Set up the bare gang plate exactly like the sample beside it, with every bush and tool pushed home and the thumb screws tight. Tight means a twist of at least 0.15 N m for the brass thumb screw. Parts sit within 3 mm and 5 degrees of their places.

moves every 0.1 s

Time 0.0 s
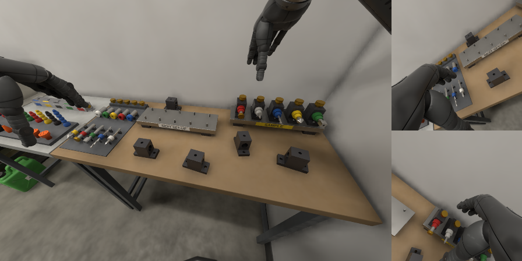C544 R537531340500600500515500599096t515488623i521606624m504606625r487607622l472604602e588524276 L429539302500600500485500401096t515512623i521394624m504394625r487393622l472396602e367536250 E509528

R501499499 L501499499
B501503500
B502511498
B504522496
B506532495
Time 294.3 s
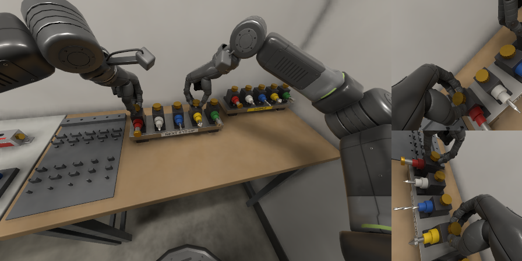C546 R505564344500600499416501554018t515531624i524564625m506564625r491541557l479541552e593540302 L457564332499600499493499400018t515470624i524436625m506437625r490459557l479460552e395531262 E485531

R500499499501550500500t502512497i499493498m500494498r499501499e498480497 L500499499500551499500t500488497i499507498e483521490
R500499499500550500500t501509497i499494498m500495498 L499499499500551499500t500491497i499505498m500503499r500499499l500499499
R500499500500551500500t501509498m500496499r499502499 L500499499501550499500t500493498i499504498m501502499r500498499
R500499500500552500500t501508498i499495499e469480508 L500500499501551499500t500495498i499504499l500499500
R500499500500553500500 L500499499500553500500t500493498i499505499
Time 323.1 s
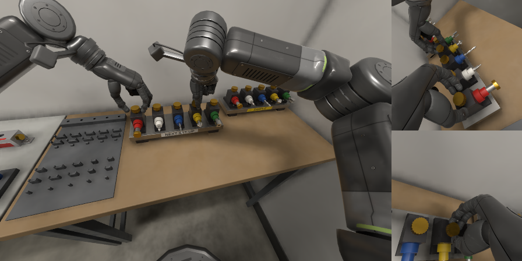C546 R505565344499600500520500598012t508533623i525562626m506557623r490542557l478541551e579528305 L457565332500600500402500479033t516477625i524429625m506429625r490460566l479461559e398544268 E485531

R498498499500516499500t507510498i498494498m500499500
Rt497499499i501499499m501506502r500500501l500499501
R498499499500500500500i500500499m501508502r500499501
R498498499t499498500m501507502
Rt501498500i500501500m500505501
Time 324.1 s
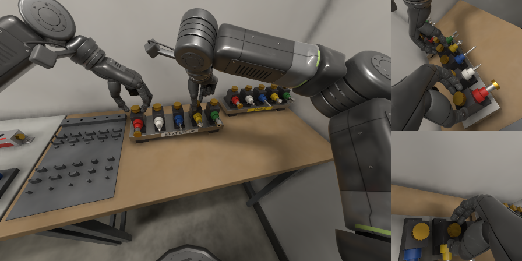C546 R505565344500600500528500596034t512522624i525570625m507572625r490541561l479540555e575526305 L457564332500600500402500479033t516477625i524429625m506429625r490460566l479461559e398544268 E485531

R502492499r500500502l501498503 L500492498
R505482497t502500500i499502500m499500500r500500502 L498482496t499501500i500499501m500498501
R515475492500499500500t501494500i500507501m499506500r500500502l500500502 L493475486500499500500t499507500i500493501m500493501
R528473486500497500500t501488500i500512501m500512500r500500502e529486485 L486474473500497500500t500512500i500488500m500488500
R533479484500492500500t500488500i500512500m500512500r500500502e538488481 L480480464500492500500t500512500i500488500m500488500
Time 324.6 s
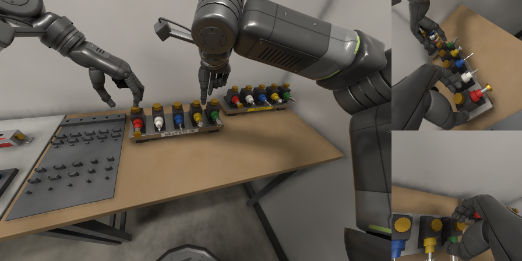C547 R513554340500600501525499597049t515515625i524579626m506579626r490541564l479538558e582521301 L453554325500600500403500476049t515485625i524421626m506421626r490460566l479461559e394540264 E485531

R529488485500486500500r500500502l500501501e537498483 L477489461500487500500
R523496489499483500500r500500502 L476495460500484499500m500497500
R519498491499482500500l500501501 L478498462500483499500
R519500491500482500500 L478500463499483500500e473500458
R519499491500482500500 L479499464499484500500
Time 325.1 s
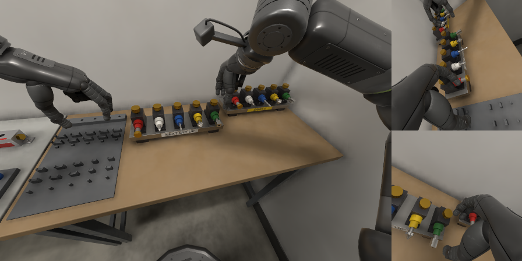C546 R525553335500600500493500600060t515510624i524584625m506584625r490541566l478539559e600525293 L440553305500600501415500448060t515491625i524416626m506416626r490460566l479461559e377541243 E485531

R519498491500482500500 L483499469500486500500
R519499491500482500500 L487499477500490500500
R519499491500483500500 L493499487499495500500
R519500492500483500500 L498499495499498500500
R519499491500482500500
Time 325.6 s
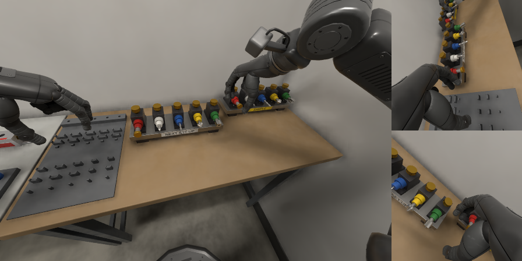C546 R535553331500600500460500592060t515509624i524584625m506584625r490541566l478539559e614533285 L435553296500600500422500437060t515491625i524416626m506416626r490460566l479461559e371542231 E485531

R519499491500482500500
R519498490500482500500
R518499491500482500500
R518499491500482500500
R519499491499482500500
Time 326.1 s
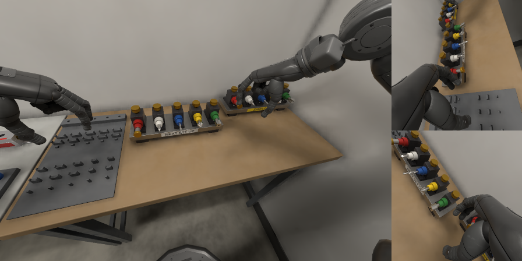C546 R545553326500600500432500573060t515509624i524584625m506584625r490541566l478539559e623540276 L435553296500600500422500437060t515491625i524416626m506416626r490460566l479461559e371542231 E485531

R518499491500482500500
R517499491500483500500
R515499492500486500500
R511499494500489500500
R506499496500494500500
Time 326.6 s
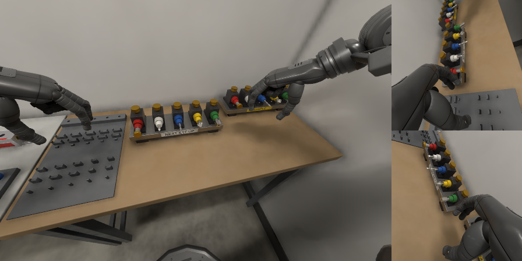C546 R553553323499600500415499553060t515509624i524584625m506584625r490541566l478539559e627543270 L435553297500600500422500437060t515491625i524416626m506416626r490460566l479461559e371542231 E485531

R502499498
hold
hold
hold
hold
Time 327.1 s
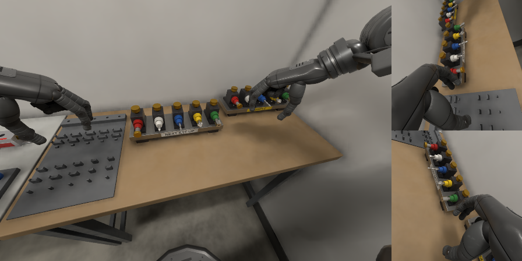C546 R553553323499600500415499552060t515509624i524584625m506584625r490541566l478539559e627544270 L435553297500600500422500437060t515491625i524416626m506416626r490460566l479461559e371542231 E485531

hold
hold
hold
hold
hold
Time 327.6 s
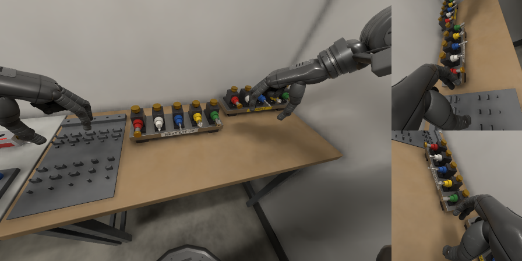C546 R553553323499600500415499552060t515509624i524584625m506584625r490541566l478539559e627544270 L435553297500600500422500437060t515491625i524416626m506416626r490460566l479461559e371542231 E485531

done
